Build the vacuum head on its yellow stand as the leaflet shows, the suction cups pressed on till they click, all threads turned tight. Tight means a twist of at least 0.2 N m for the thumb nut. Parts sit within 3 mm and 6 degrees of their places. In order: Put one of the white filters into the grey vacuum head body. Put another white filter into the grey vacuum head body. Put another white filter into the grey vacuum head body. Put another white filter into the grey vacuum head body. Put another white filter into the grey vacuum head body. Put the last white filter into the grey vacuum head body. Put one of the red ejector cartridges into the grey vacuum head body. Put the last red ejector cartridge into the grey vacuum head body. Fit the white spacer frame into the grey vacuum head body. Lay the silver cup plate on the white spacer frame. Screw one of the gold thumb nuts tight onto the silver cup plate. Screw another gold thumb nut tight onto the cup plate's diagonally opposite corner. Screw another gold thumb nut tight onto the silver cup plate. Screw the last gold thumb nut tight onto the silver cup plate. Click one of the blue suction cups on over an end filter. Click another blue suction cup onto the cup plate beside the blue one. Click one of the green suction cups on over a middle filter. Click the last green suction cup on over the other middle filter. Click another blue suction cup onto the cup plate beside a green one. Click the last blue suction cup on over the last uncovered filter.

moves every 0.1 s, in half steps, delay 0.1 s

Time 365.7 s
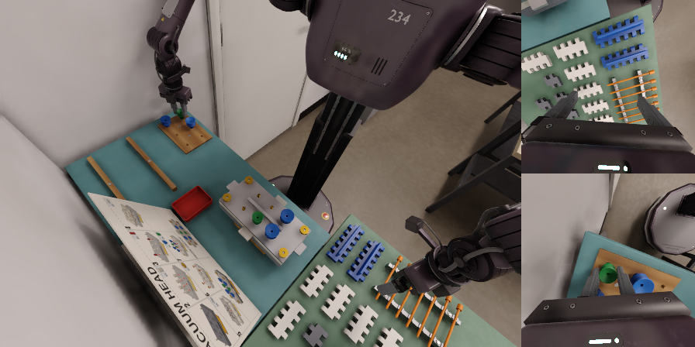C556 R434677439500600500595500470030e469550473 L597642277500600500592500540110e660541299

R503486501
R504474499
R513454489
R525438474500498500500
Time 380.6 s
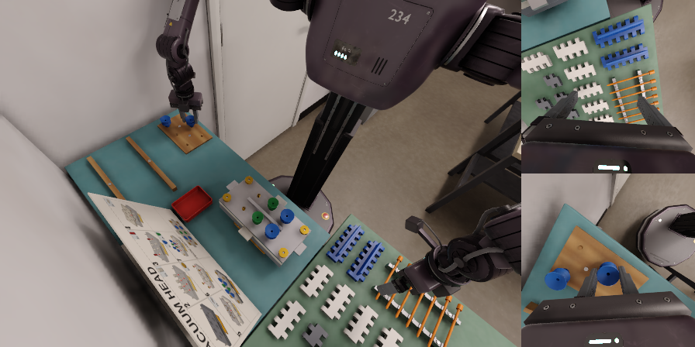C556 R446674427500600500600500496038e468548472 L597642277500600500592500540110e660541299

R542456434
R549470417
R552478409
R552480409
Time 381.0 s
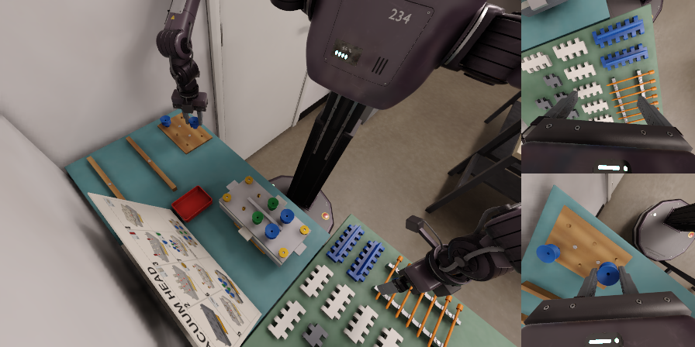C556 R455665411500600500600500496038e464549467 L597642277500600500592500540110e660541299

R553480413
R555478412
R555478412
R553478413
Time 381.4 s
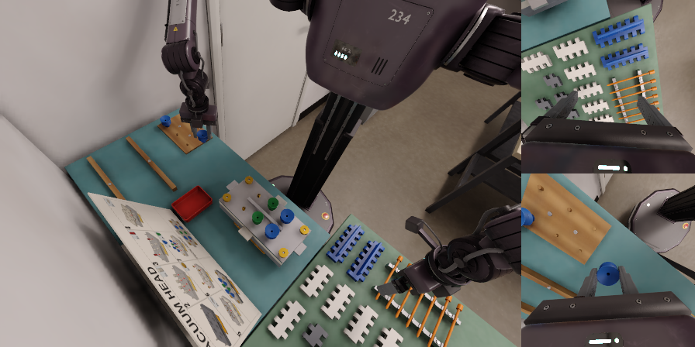C556 R465661393500600500600500496038e457552456 L597642277500600500592500540110e660541299

R553478411e465508391
R553478411e472502382
R553478411
R553478413
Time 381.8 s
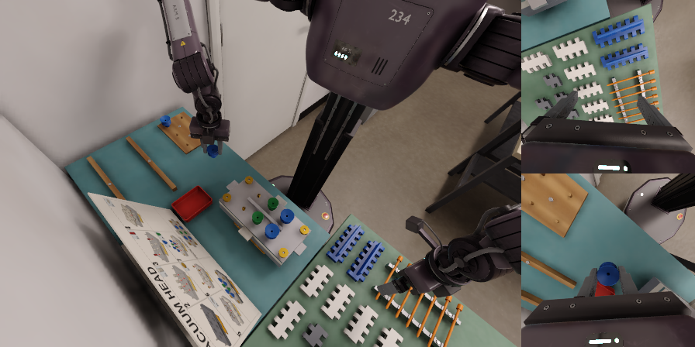C556 R477656373500600500600500496038e449554433 L597642277500600500592500540110e661541300

R554478415
R553478413
R553478413
R552478413e526490395
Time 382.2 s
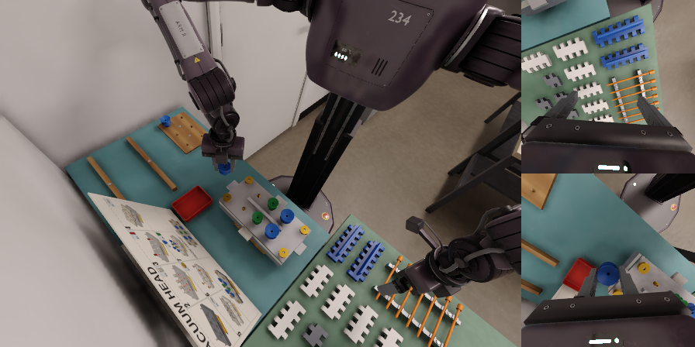C556 R489651353500600500600500496038e449555409 L597642277500600500592500540110e661541300

R549480418e535476396
R545482424e535478413
R537490438e532492431 Le497496497
R528500454
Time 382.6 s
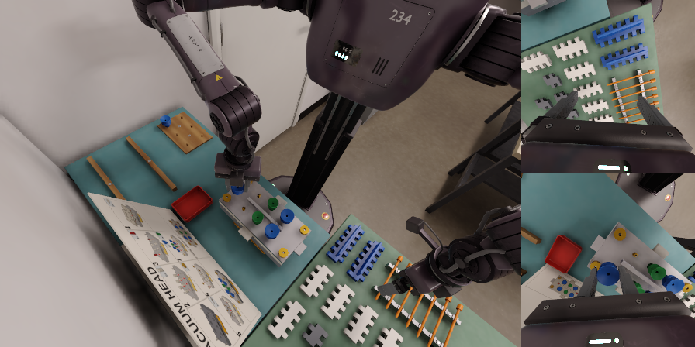C556 R499647335500600500600500496038e456551387 L597642277500600500592500540110e661541300

R516510475
R507520491
R502520499
R499514503
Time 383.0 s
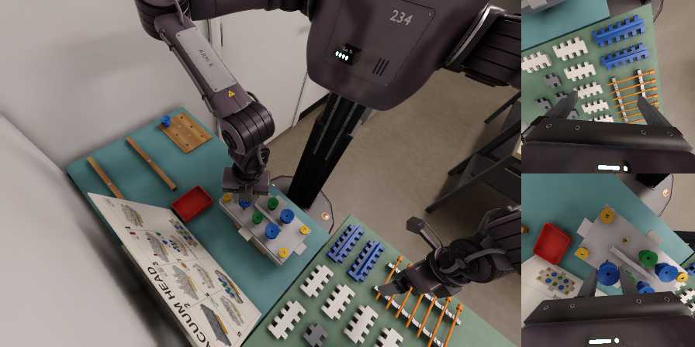C556 R504650327500600500600500496038e460553380 L597642277500600500592500540110e661541300

R499506503
R499502503
hold
hold
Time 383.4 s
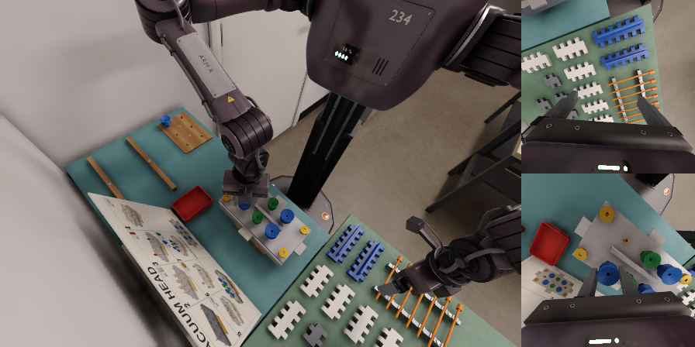C556 R504652327500600500600500496038e460554379 L597642277500600500592500540110e661541300

hold
hold
R499498504
R498498507
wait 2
R499500503
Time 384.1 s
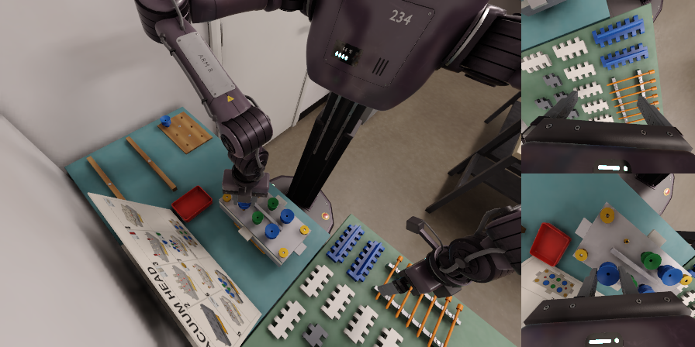C556 R504652328500600500600500496038e460554380 L597642277500600500592500540110e661541300

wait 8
R499500503
R499504503
R499510503
R501510502
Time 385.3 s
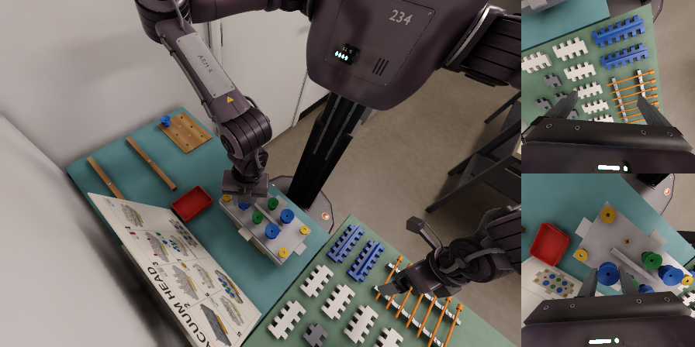C556 R503653328500600500600500496038e460555380 L597642277500600500592500540110e661541300

R501510502
R499510503
R499510503
R499508503
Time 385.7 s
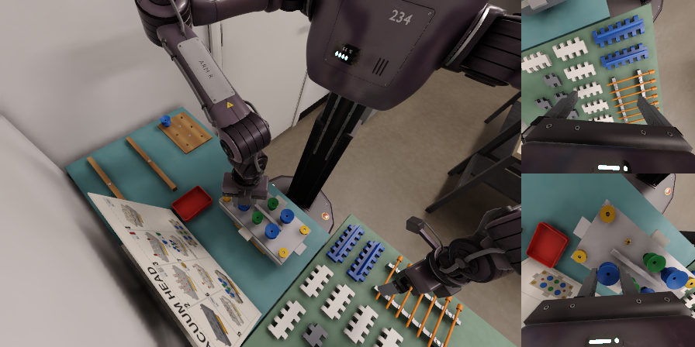C556 R503655327500600500600500496038e460556379 L597642277500600500592500540110e661541300

R499506504
hold
hold
R501504502
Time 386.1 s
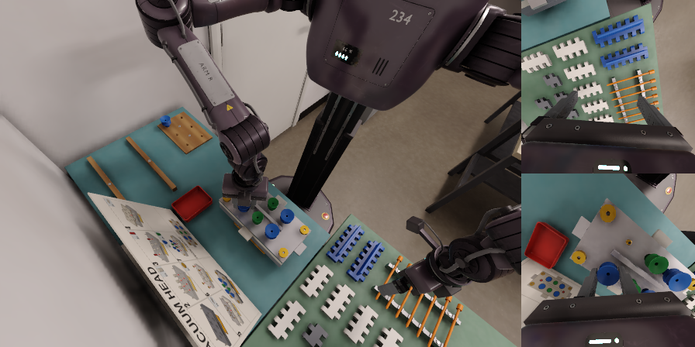C556 R503656327500600500600500496038e461557379 L597642277500600500592500540110e661541300

R501506502
R499508503
R499512503
hold
